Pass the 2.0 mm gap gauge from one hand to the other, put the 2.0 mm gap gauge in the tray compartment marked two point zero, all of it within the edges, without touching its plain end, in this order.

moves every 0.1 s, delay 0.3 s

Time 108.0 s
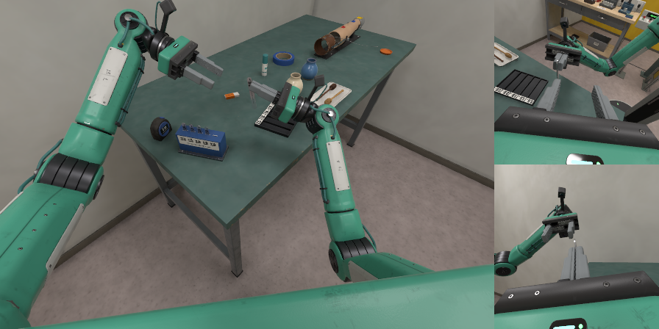C551 R504581386408472529531498595001e571643291 L479573376585546476472500404053e406593312

R515512523496506481500e523481520 L477501489504500513500e477481495
R515512524496506482500 L483500491503501510500e483484496
R515511524497506482500 L488500493502501507500e486485497
R516511524497506481500 L492500495501500505500e491490498
R516511523497506481500 Le497495500
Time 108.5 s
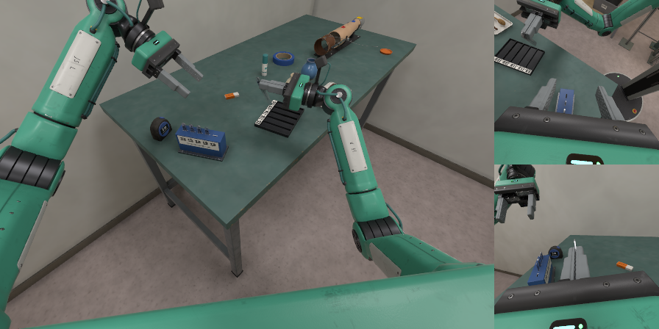C551 R511587400408505539539492592001e585633302 L466574370571568480473500404067e392584309

R516511523497506482500 L500499499500500500503
R517511523497506482500
R517511523497506481500 L500499499
R517510522497506481500
R518510522497506481500
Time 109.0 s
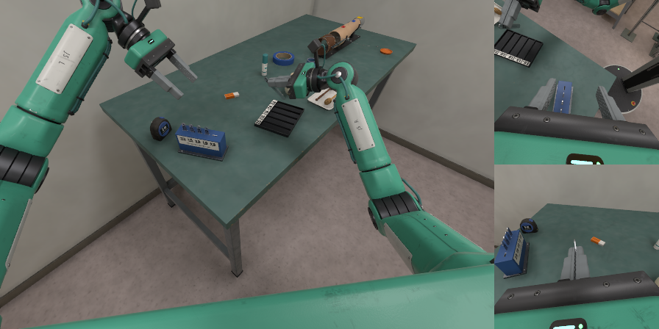C551 R519593412418534547544483588001e592623310 L464574369568571481473500404071e389581308

R518511522497506481500
R517513522497506482500
R518514522497506482500
R518517522497506481500
R518522521497506482500
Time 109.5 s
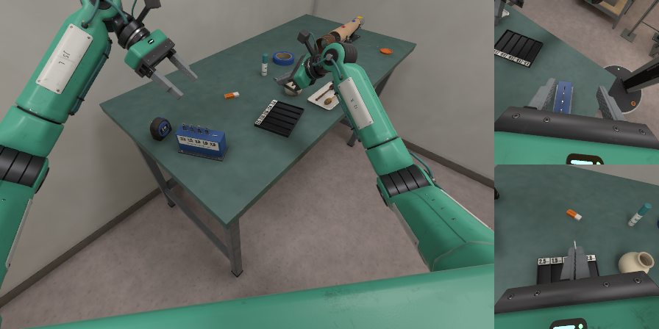C551 R529601426443564552546472584001e595608321 L464574369568571481473500404070e389581308

R514528516498505485500
R508533509499503491500e488503503
R503531503500501496500
R502525500
R501514499500501500500
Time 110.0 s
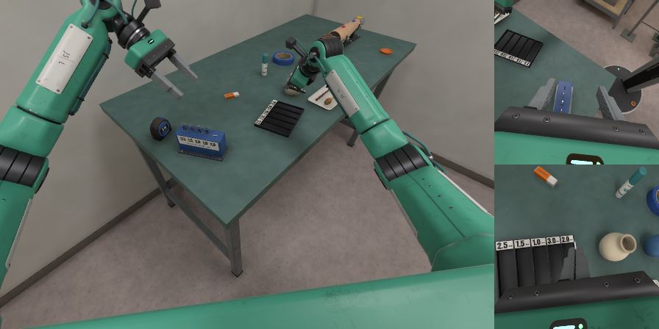C551 R536612436467578553544463582001e592600326 L464574369568571481473500404070e389581308

R500506498
R499500499500500500500
hold
hold
hold
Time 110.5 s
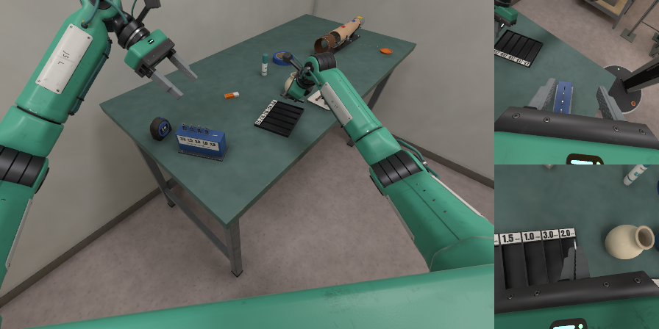C551 R537622436469579553544463582001e590604324 L464574369568571481473500404070e389581308

hold
L502499498
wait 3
R499508500
R498517501
R497521501
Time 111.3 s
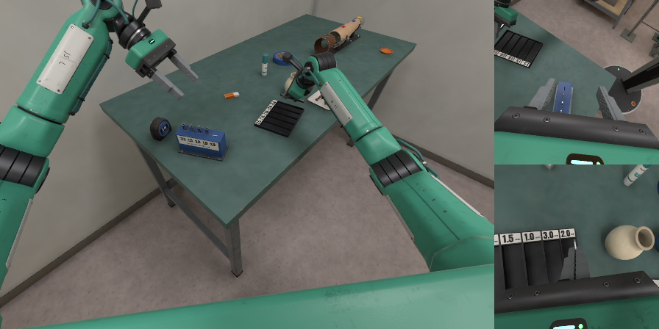C551 R537622436469579553544463582001e590604325 L465574369568571481473500404070e389581308

R498518500
R500515499 L500499499
R501511499
R500506499
hold
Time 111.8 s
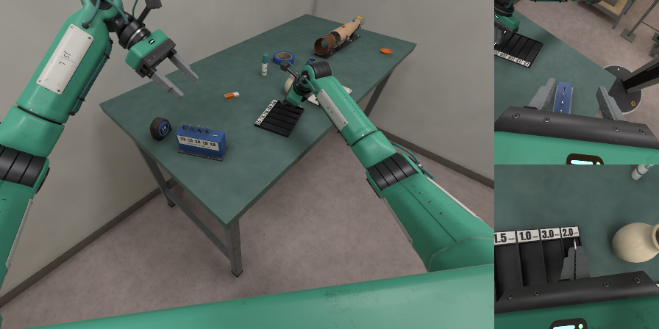C551 R536631437469579553544463582001e589607323 L465574369568570481473500404070e389581308

hold
R500501498500500500510
R500499499500500500509
hold
R500499499
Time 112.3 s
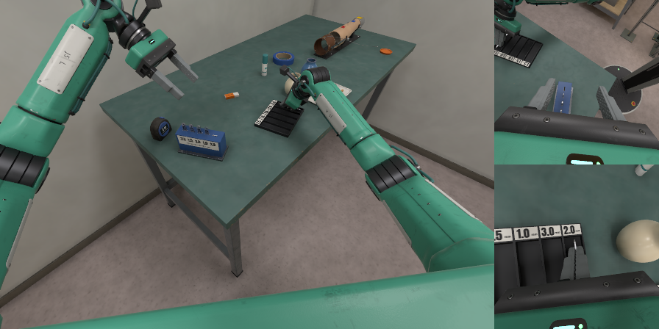C551 R536633438469579553544462581001e589607323 L465574369568571481473500404070e389581308

R499494497
R498487494
R497479492
R497474490500500500516e500497502
R500467488
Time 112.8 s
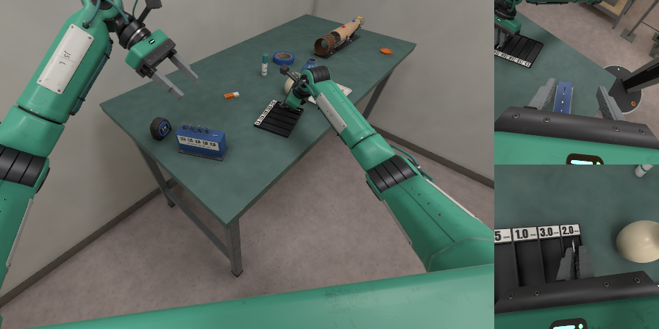C551 R536632437469579553544462581009e589607323 L465574369568570480473500404070e389581308

R504462487500500500535
R508459487
R510461487500500500516
R509465488
R507471490500500500507
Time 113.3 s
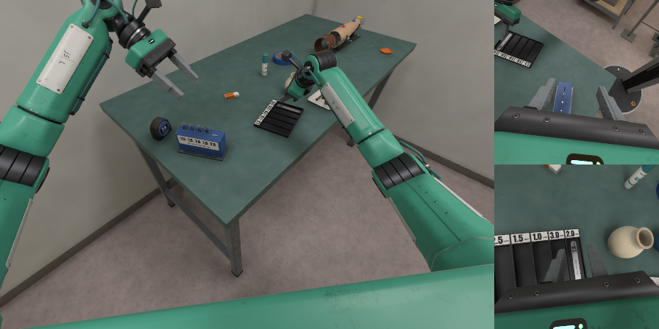C551 R536615431469579553544462581048e594603324 L465574369568570480473500404070e389581308

R505478493
R504484495e498496502
R502492496
hold
hold
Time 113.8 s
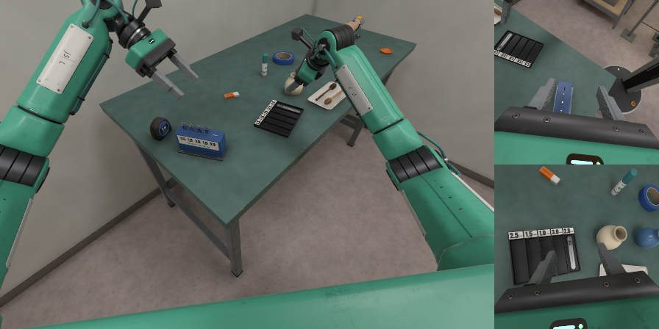C551 R540599427469578554544462581070e598599324 L465574369568570480473500404070e389581308

hold
hold
hold
hold
hold
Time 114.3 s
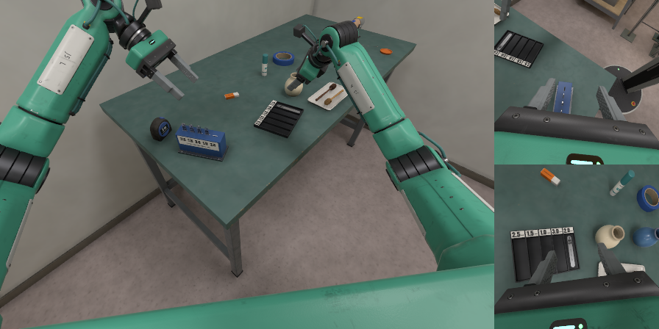C551 R540599426469579554544462581070e598599324 L465574369568571480473500404070e389581308

hold
hold
hold
hold
hold
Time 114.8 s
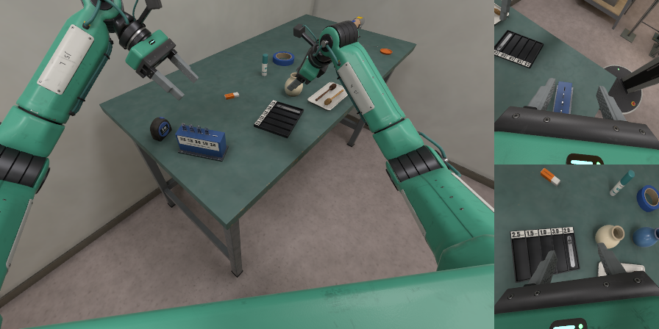C551 R540599426469579554544462581070e598599324 L465574369568571481473500404070e389581308

done
